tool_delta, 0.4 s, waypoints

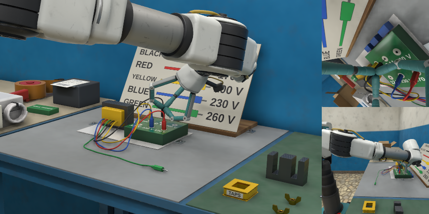R 4 372 1444, -51 72 48, -43 27 -86, 3, tips 0 -6 167, 6 4 166, -8 6 168. Camera 432, 0 24 97, 100 -2 0

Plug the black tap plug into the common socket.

R503503506498503499497t500502498i500500500m503497497
